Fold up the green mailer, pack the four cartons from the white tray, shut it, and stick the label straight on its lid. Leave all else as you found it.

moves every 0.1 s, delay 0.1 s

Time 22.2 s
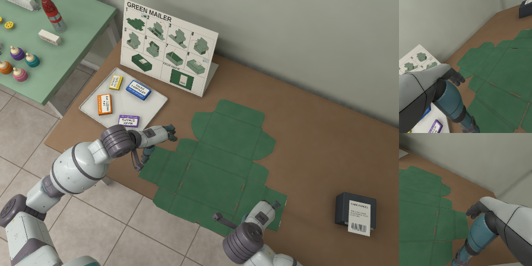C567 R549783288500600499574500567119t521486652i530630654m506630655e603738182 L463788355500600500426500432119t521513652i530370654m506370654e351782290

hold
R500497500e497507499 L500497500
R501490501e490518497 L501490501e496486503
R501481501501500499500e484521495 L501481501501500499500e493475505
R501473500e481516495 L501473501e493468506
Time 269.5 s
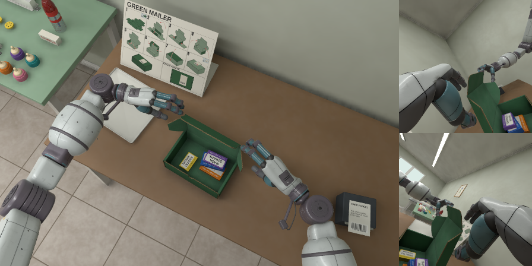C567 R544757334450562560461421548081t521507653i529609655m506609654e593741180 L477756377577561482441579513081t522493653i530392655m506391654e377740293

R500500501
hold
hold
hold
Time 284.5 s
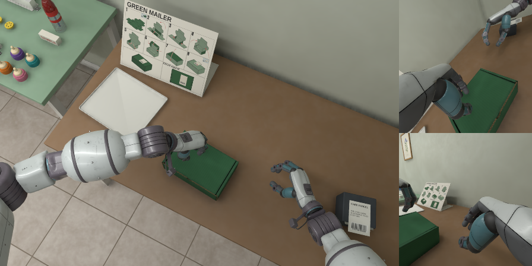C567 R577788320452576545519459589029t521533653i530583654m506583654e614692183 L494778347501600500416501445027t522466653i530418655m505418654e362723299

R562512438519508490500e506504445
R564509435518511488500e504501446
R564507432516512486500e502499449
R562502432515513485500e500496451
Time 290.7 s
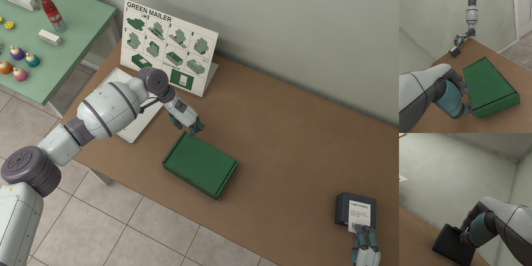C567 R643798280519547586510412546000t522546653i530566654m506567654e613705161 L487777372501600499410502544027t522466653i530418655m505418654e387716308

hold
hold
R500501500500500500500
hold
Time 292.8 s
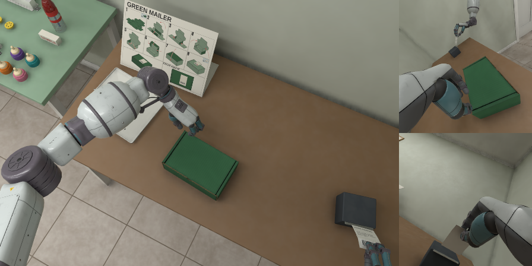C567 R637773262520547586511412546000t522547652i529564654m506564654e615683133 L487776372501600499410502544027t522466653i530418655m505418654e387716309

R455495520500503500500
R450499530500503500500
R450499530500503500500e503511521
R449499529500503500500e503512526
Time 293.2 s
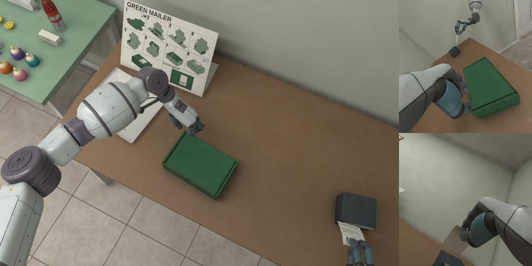C567 R620770269524547585512412546000t522547652i529564654m506564654e615686137 L487777372501600499410502544027t522466653i530418655m505418654e387716309

R450498528500504500500e503514529
R450499528500504500500
R449501528500503500500
R450498530501503500500
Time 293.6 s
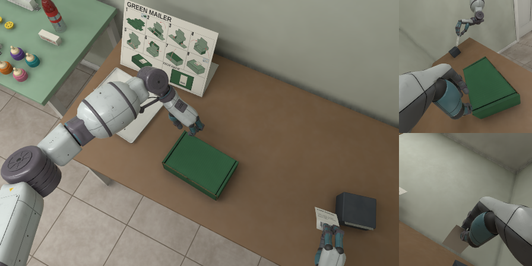C567 R600770280528547583515412545000t522547652i529564654m506564654e616693149 L487777371501600499410501544027t522466653i530418655m505418654e387716309

R450498530500503500500e498521539
R449500529500503500500e496522543 Le500497501
R449499529500503500500e493523545
R449499529500504500500e491525545
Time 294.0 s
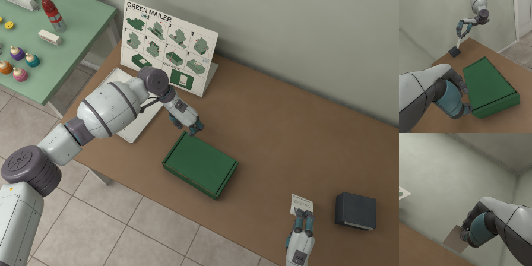C567 R580769291532547582517412544000t522547652i529564654m506564654e614701165 L487777372501600499410501544027t522466653i530418655m505418654e387715309

R450499529500504500500e488527546
R450500529500504500500e485528547
R450498529500504500500e482527548
R449498529500504500500e479526549
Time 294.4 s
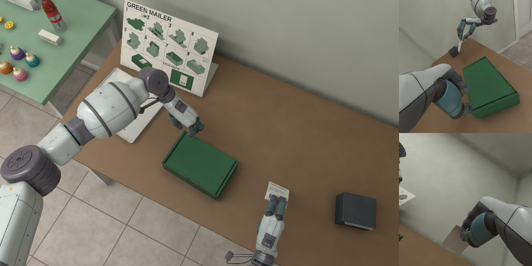C567 R560769303536547580519412543000t522547652i529564654m506564654e608712184 L487777372501600499410501544027t522466653i530418655m505418654e387715309

R449500528500503500500e476527549
R450499529500503500500e473526548
R450499529500504500500e469525547
R450498529500504500500e466524547
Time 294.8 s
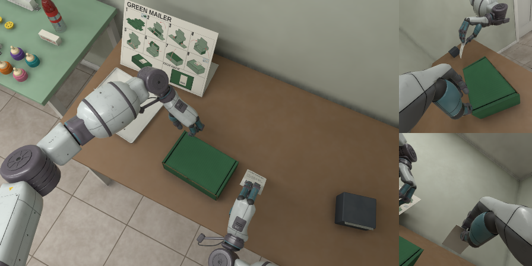C567 R540769314540547579521412542000t522547652i529564654m506564654e597723203 L487777372501600499410501544027t522466653i530418655m505418654e387715309

R449499528500504500500e463523546
R450500528500504500500e461523544
R451499529500503500500
R457503526500502500500e461527525
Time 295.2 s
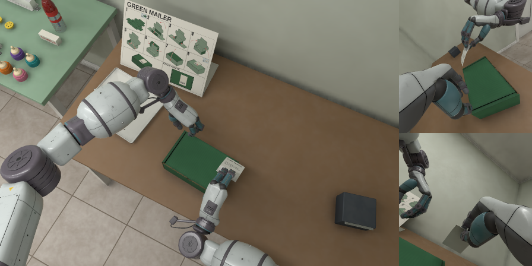C567 R522768324544547577523412541000t522547652i529564654m506564654e586730217 L487777372501600499410501544027t522466653i530418655m505418654e387715309

R464508521e465528515
R470513517e470523512
R474511516e474514515
R483508510e483507510
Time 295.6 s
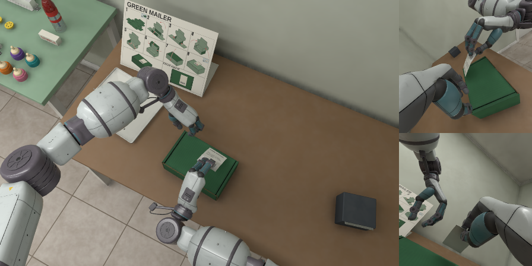C567 R507771333546547575524412540000t522547652i529564654m506564654e571740225 L487777372501600499410502544027t522466653i530418655m505418654e387715309

hold
hold
R501500499
hold
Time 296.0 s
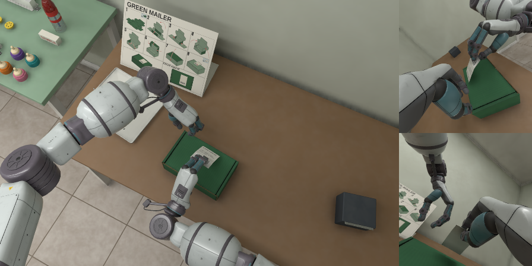C567 R502773336546547576524412540000t522547652i529564654m506564654e567741228 L487777372501600499410502544027t522466653i530418655m505418654e387715309

Rt501507498m500498500
R500501501
R502507501500499500500
R503514501500498500500
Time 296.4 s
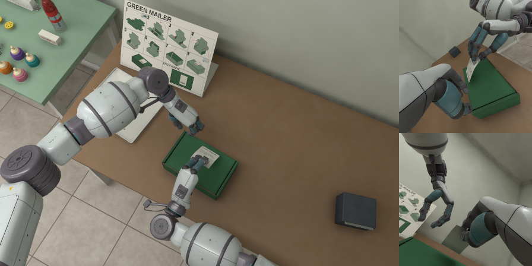C567 R502773336545547576524412540000t522547652i529564654m506564655e567742227 L487777372501600499410502544027t522466653i530418655m505418654e387715309

R504517501
R502515500
R499512498e498502500
R497511496
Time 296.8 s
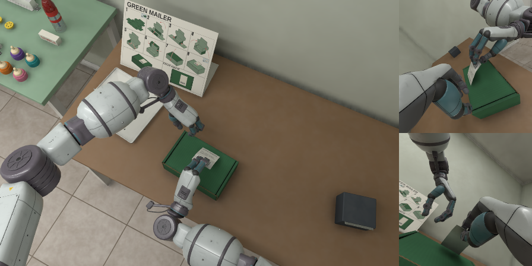C567 R503779336544547577523412541000t522547652i529564654m506564655e567743226 L487777372501600499410502544027t522466653i530418655m505418654e387715309

R496509495
R497510494
R497510494
R498510496
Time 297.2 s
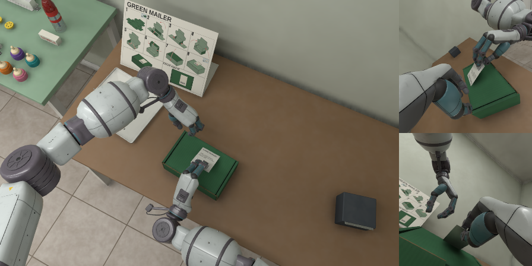C567 R502783334544547577523412540000t522547652i529564654m506564655e565745225 L487777372501600499410502544027t522466653i530418655m505418654e387715309

R498507497
hold
hold
hold
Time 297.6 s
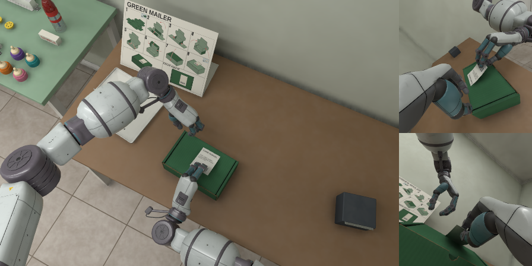C567 R501785333544547577523412541000t522547652i529564654m506564655e565746225 L487777372501600499410502544027t522466653i530418655m505418654e387715309

R500502500 L514504486
R499505500 L528508472
R498507499500501500500 L538511462
R499506499 L537510463e508509497
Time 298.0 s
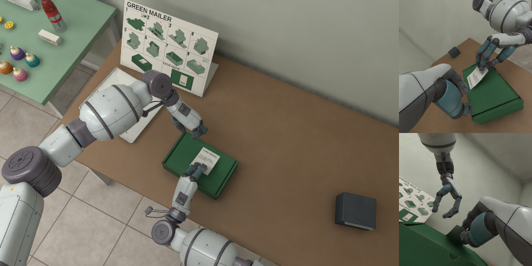C567 R501787333544547577523412541000t522547652i529564654m506564655e564747224 L494779365501600499410501544027t522466653i530418655m505418654e389718308

R499504499 L533512466
L526515471
L518518476
L512519482
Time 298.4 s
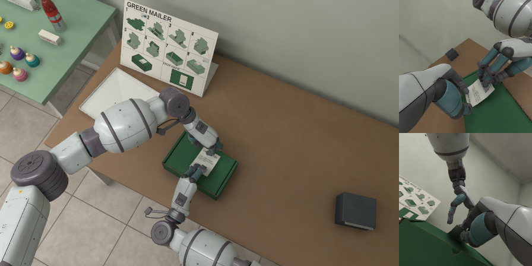C567 R501788332545547576524412540000t522547652i529564654m506564655e563748224 L506784353501600500410501544027t522466653i530418655m505418654e392722306

L506518489
L502514496
L500511500
L500510501
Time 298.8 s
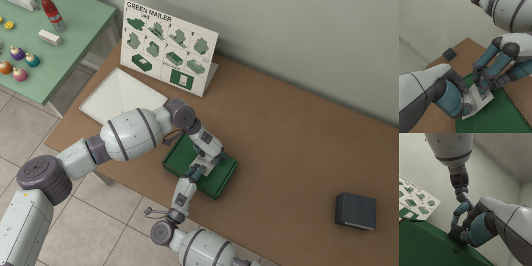C567 R501788333545547576524412540000t522547652i529564654m506564655e563748224 L509790349501600499410501544027t522466653i530418655m505418654e393725305

L499511500
Lt498500500
hold
Lt498502501
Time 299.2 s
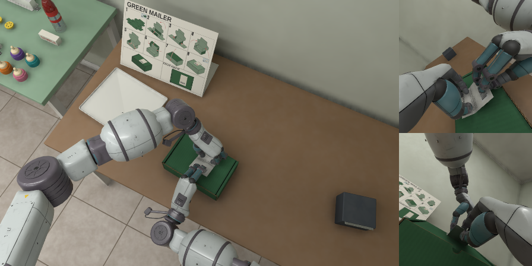C567 R501788332545547576523412540000t522547653i529564654m506564655e563748224 L509791349500600500410500544026t522464653i530418655m505418654e394725305

Rt500508498m500497499
Rt500504499i500498499m500498499
Rt500499500i500499500m500500499 Lt498502501
Ri500501500m500501500
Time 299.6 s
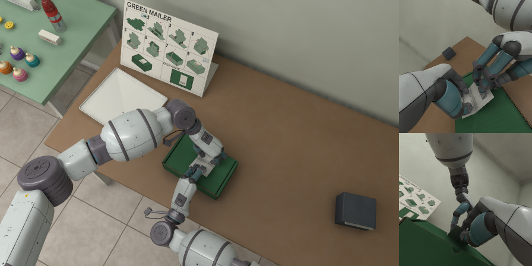C567 R501788332545547576524412540000t522547653i530564654m506565655e563748224 L509791349500600500410500544026t522465653i530418655m505418654e394725305

Rt500499500 L500510500t498503501
Rt500499500i500502500m500502501 Lt497503501
Ri500502500m500502500
Rt500495500i500506500m500506500
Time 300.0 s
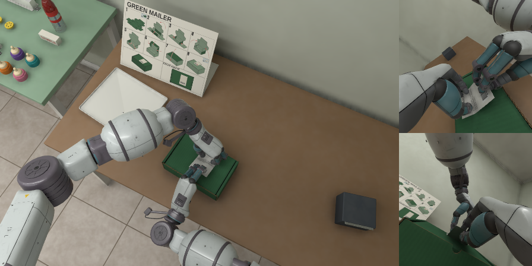C567 R501788332545547576524412540001t522545653i530566654m506566655e563748224 L509790349500600500410500544026t522465653i530418655m505418654e394725305

Rt499491500i500509501m500510500
Rt499491500i500508501 Lt497503500
Rt499493500m500505500
Rt498496500i500502500
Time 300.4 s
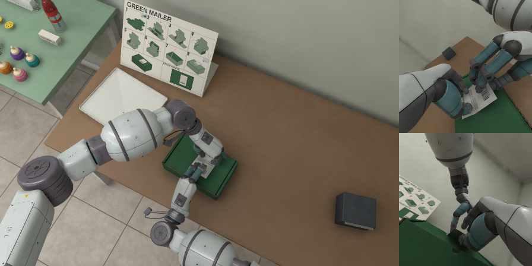C567 R501788332545547576524412540019t522536653i530574655m506576655e563748224 L509790349500600500410500544027t522465653i530418655m505418654e394725305

hold
Lt497503501
Rt499500500
R500500500t499501500
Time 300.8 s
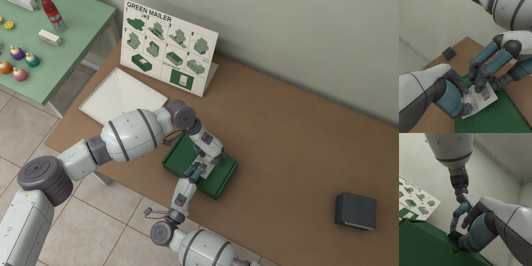C567 R501788332545547576524411540022t522533653i530576655m506576655e563748224 L509790349500600500410500544027t522465653i530418655m505418654e394725305

R498501496t499502500
R496501493t499503499e500500500
R494501491t498504499 Lt496503501
R493499490t498504499
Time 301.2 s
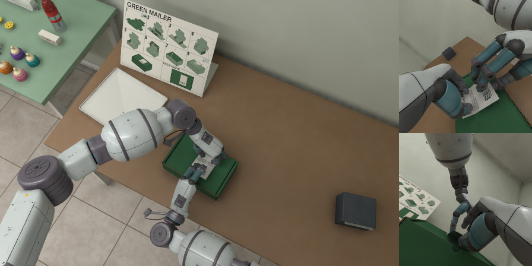C567 R500788331545546576523411540021t522534653i530576655m506576655e563748224 L509790349500600500410500544026t523465653i530418655m505418654e394725305

R492499489t498504499 Lt495504501
R494499491t498504499 L498505498500501500500
L498497496502501504500t494505501
Rt498503499 L495491491502501504500t495505500e491490505
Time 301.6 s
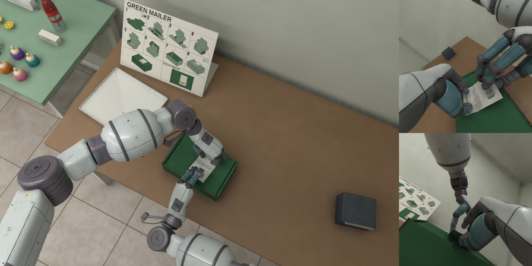C567 R498789327545547576524412540018t521537653i530576655m506576655e563749223 L508790348497600501410497544028t520467654i530418655m505418654e394724305

L491489485502500502500t498502500
L488497482t503498499
L490508484
L494513491
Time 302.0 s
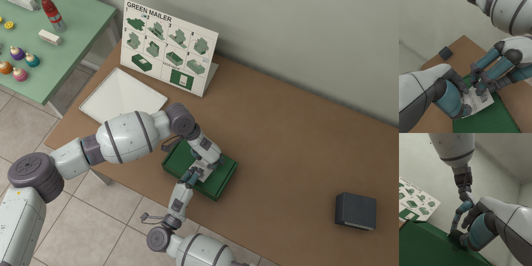C567 R498788328545547576523411540017t520539652i530576655m506576655e563749223 L505788343495600503410494544029t519468654i530418655m505418654e388722306

Rt501499501 L498514496
L500512499t501499500
hold
hold
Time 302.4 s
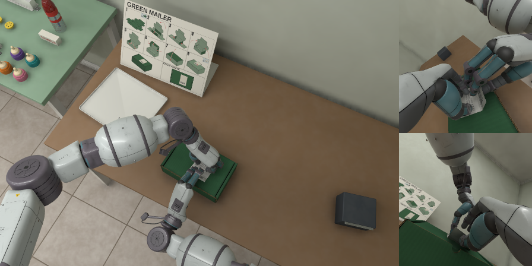C567 R498788328545546576523411540020t520535654i530576655m506576655e563749223 L504791341496600503410495544027t521467653i530421654m505418654e386724305

Rt502503499 Li500497500
hold
Rt502503499 Li500496501
Lm500500501
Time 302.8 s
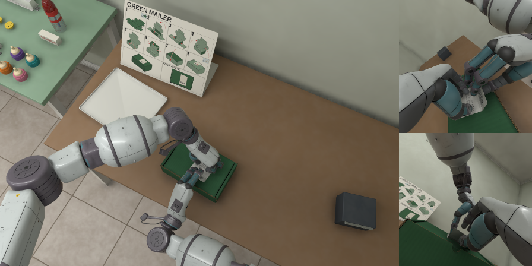C567 R498788327545547576523412540020t521536653i530576655m506576655e563749223 L504791341496600503410495544027t521467653i530420654m506418654e386724305

Rt501504499 Lt502498500i500496501
L499509500i500495501
R499500500 L499510500i500495502m501500501
R498499497 Li500495502
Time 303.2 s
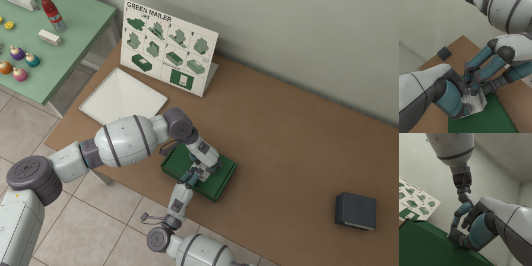C567 R498788327545547576523411540019t521536653i530576655m506576655e563749223 L504791341496600503411495544027t521466653i530420654m506418654e386724304

R496499494 Lt502498500i500494502
R494498492t501505499 Lm500499501
R493497490e498507492 Lt501498500
R493496489e498510489 Li500493502
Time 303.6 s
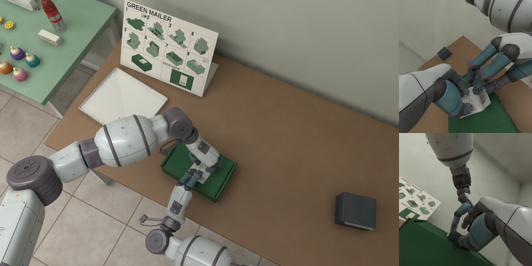C567 R497788325545546576523411540022t522533654i530576655m506576655e562751222 L504791341496600502411496544025t523466653i530420654m506420654e386724304

R493496490t501508498e498510488
R494497493 Li500493501m499497501
Rt499501500 Lt498499499
Lt498500500i500493501
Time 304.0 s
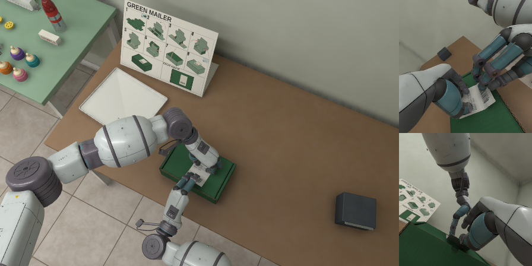C567 R494787322545547576523411540015t522540652i530576655m506576655e562753219 L504791341496600502410496544025t523464653i530419654m506419654e386724304

hold
Li499493502m500497502
Rt500501500 Lt498501500
hold
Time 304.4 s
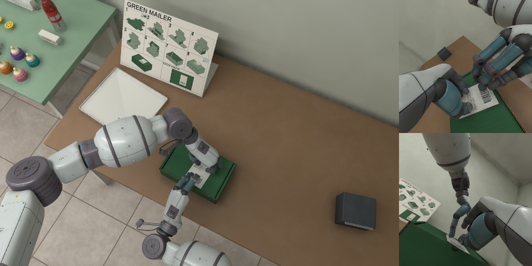C567 R494787322545547576523412540016t521539653i530576655m506576655e562753219 L504791341496600502410496544025t522464653i530419655m506419654e386724304

R502501502 Lt498501500
Lt499501500
R502501502
Lt499502500m500496501
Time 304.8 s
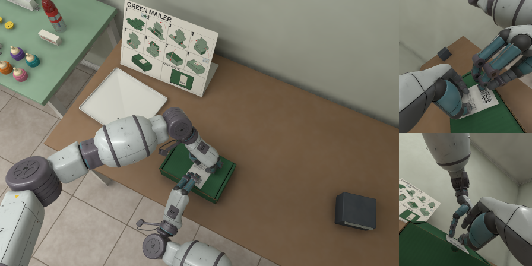C567 R495787322545547576523412540016t522540653i530576655m506576655e562753219 L504791341496600502410496544026t521465653i530419655m506419654e386724304

R501501502 Li500492501
hold
R498498496t500496500i500504500m500504500 L501505502500499502500t500501500m500496502
R492492485t500493500i500507500m500507500e499510486 L502495503500497502500
R497486473498500501500t500490500i500510500m500510500e507511474 L503493505501496501500
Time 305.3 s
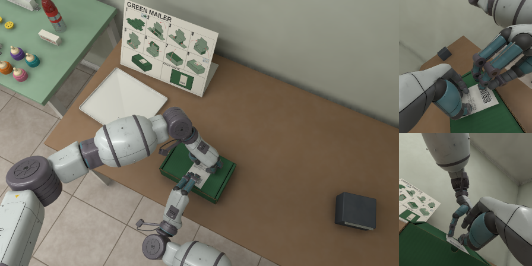C567 R493786320545547576524412541022t522537653i530579655m506580655e562755217 L504790341495600501410495543031t520466653i530413655m506417655e386724305

R513480465495500503500t500489500i500511500m500511500e524501468 L504498506t501499500i500500501
R527476460492499505500t500489500i500511500m500511500e538487467 L503506505i500505499m500502499
R532478458491499506500t500489500i500511500m500511500e542481465 L502514502i500507499m500503498
R533479459491499505500t500488500i500511500m500511500e541479464 L501513500
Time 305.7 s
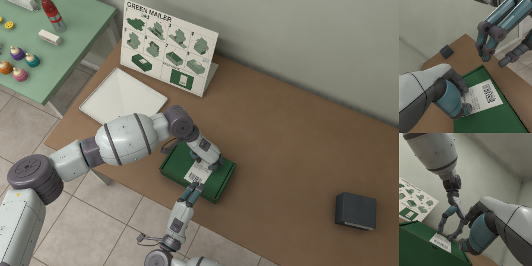C567 R501777305541556572528417549049t521524653i530593655m506593655e574752204 L506790343495600502409495541029t521466653i530416655m506418655e388724305

R532480459491499505500t500488500i500511500m500511500e539477464 L499511500m500501500
R531480459490499505500t500490500i500509500m500509500e538476463 L497505499
R532478461491499505500i500506500e536472463 L495496496i500501500
R526482470493500504500 L492491490
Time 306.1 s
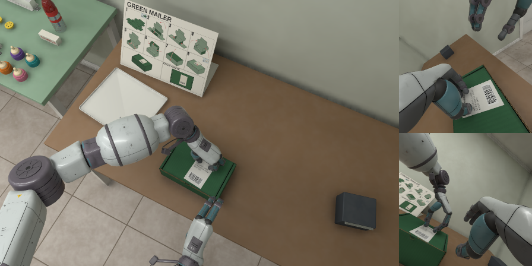C567 R514769288535568564533427560074t521511653i530605655m506605655e590742189 L505790342496600502409495541027t521466653i530418655m506418654e387724305

R513490484 L489489482
R502498495 L487497479
L489509483i500499500
L494514491e493503497
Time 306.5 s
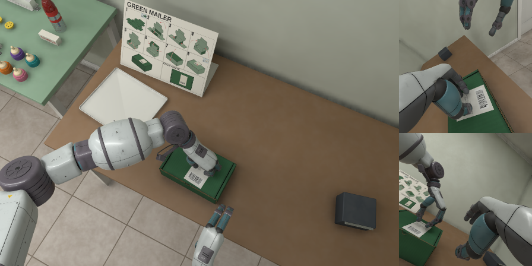C567 R517766284534570562534429562075t521510653i530606655m506606655e594738185 L502788336495600503409494541026t521466653i530419655m506418655e381723304

L499515497
L500511499
hold
L498503498m500498501
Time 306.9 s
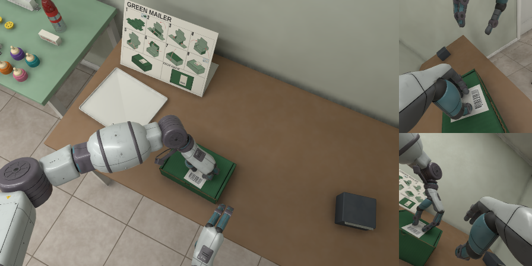C567 R517766284534570562534429561075t521510653i530606655m506606655e594738185 L501791335496600503409495541025t521466653i530420654m506420654e379724303

L497494496
L494488491i500498501
L490487484
L489497481
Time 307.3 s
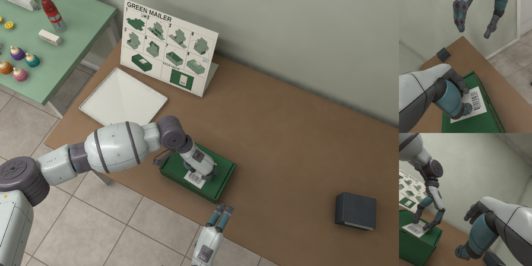C567 R517767284534570562534429561075t521510653i530606655m506606655e594738185 L499788331495600503409494541027t521465653i530418655m506418655e375723303

L492509485i500501500
L496515493
L499516498
L501511500499500500500
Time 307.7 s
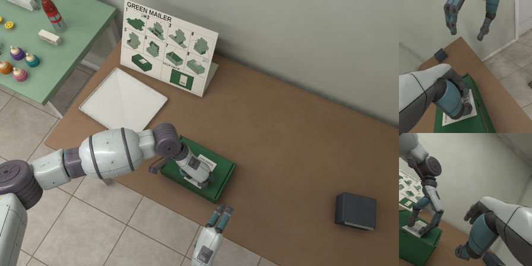C567 R517767284534570562534429561075t521510653i530606655m506606655e594738185 L497791327495600503409495541026t521465653i530419655m506419654e373725301

L500507501i500499500m500499500
L499507501
hold
Li500497501m500498501
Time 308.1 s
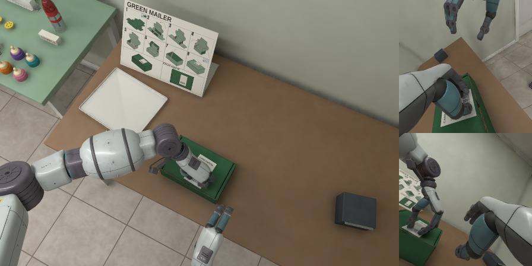C567 R517767284534570562534429561075t521510653i530606655m506606655e594738185 L497792327496600502409496541025t521465653i530420654m506420654e373726301

hold
Lm500497501
hold
Li500496501
Lm500497502
hold
Li500496501
Lm499496502
Li499495501
hold
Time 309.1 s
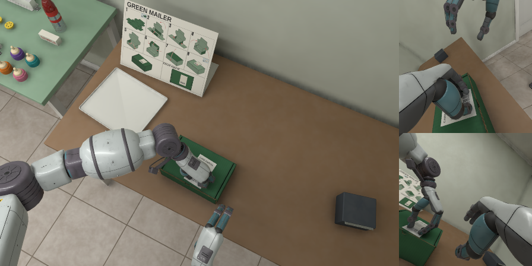C567 R517767284534570562534429561075t521510653i530606655m506606655e594738185 L497792327496600502409496541026t521465653i529419654m505419654e373726301

L500505501t500502500i500493501m500494502
L500496501t500506500i500489501m500490502
L499486503t500509500i500484500m500485501e498490505
L492478510t500511500i500486500m500482500
R500499499 L482474519t500511500m500491499
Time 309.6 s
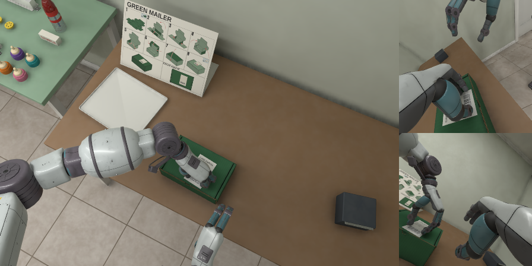C567 R517767284534570562534429561075t521510653i530606655m506606655e594739185 L496787329495600502409495541050t521474653i529404655m505404655e372723302

L471478527t500511500i500495500m500494499
L467479534t500511500i500494500m500495500
L465480537t500509500i500494500m500494500
L465481537e484483502
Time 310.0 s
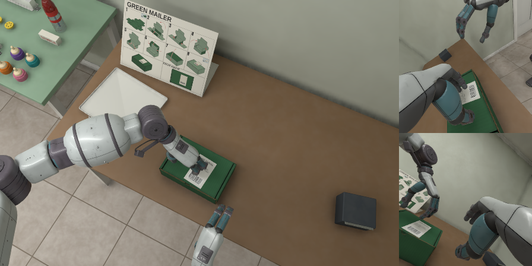C567 R517766284534570562534429561075t521510653i530606655m506606655e594738185 L485778339496600502409495541068t521486653i530397655m505397655e366719303

L465481536
L465479536
L465480535500500501500
L467481534
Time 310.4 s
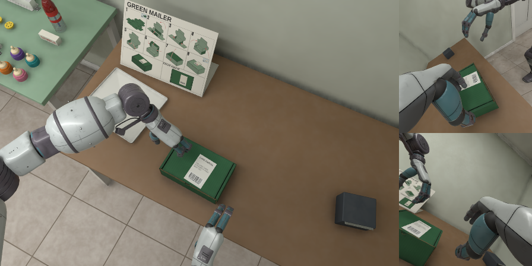C567 R517767284534570562534429561075t521510653i530606655m506606655e594738185 L469769355496600502409495541075t521489653i530395655m505394655e359711303

L479488522
hold
hold
hold
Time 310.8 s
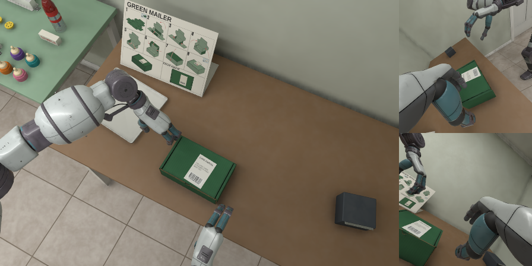C567 R517767284534570562534429562075t521510653i530606655m506606655e594738185 L463766360495600502409495541075t521489653i530395655m505394655e358710303

hold
hold
hold
hold
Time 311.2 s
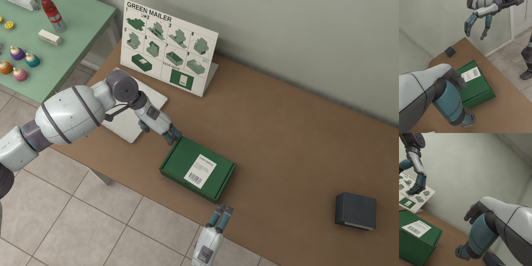C567 R517767284534570562534429561075t521510653i530606655m506606655e594738185 L463766360495600502409494541075t521489653i530395655m505394655e358709303

hold
hold
hold
hold
